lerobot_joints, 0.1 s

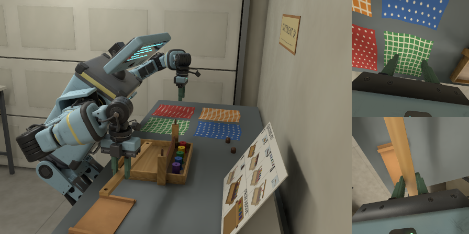R joints 136 100 -77 103 94 -115 -79, 331 -597 159, 0 -1 -100, 99 -13 0, 27. L joints 154 59 -97 119 -67 99 56, 422 274 182, -1 0 -100, -9 -100 0, 59. Torso joints 299. Base. Camera 601 -1490 662, -11 94 -32, 99 13 3
{"right_j1.pos": 136.3, "right_j2.pos": 99.9, "right_j3.pos": -76.8, "right_j4.pos": 103.2, "right_j5.pos": 93.6, "right_j6.pos": -115.2, "right_j7.pos": -79.0, "right_grip.pos": 24, "left_j1.pos": 154.4, "left_j2.pos": 59.3, "left_j3.pos": -97.2, "left_j4.pos": 119.1, "left_j5.pos": -66.8, "left_j6.pos": 99.4, "left_j7.pos": 55.8, "left_grip.pos": 54, "t1.pos": 299.4, "forward.pos": 0.0, "left.pos": 0.0, "turn_left.pos": 0.0}

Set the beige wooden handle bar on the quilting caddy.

{"right_j1.pos": 125.3, "right_j2.pos": 97.2, "right_j3.pos": -64.9, "right_j4.pos": 107.7, "right_j5.pos": 98.5, "right_j6.pos": -115.3, "right_j7.pos": -70.8, "right_grip.pos": 14, "left_j1.pos": 154.4, "left_j2.pos": 59.3, "left_j3.pos": -97.1, "left_j4.pos": 119.1, "left_j5.pos": -66.8, "left_j6.pos": 99.4, "left_j7.pos": 55.8, "left_grip.pos": 54, "t1.pos": 299.4, "forward.pos": 0.0, "left.pos": 0.0, "turn_left.pos": 0.0}
